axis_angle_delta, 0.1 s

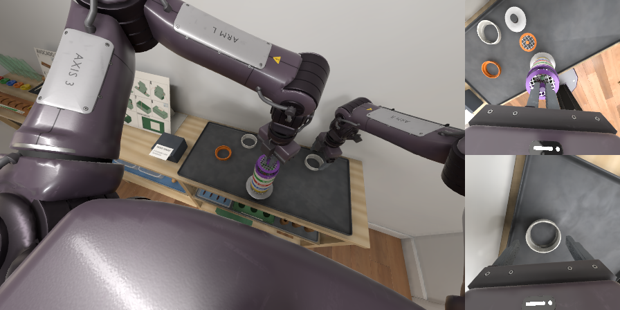R 607 -214 59, 0 0 -100, -91 -42 0, 95. L 403 -2 238, 0 0 -100, -57 -82 0, 12. Base. Camera 122 23 672, 50 19 -85, 35 -94 0

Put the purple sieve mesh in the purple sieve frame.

right position: -0.1 0.0 -1.5; rotation: -1.00 0.04 0.09 0.1
left position: -0.2 0.0 -1.2; rotation: 0.82 -0.57 -0.06 0.1; gripper: 0.8
base: 0.0 0.0 0.0
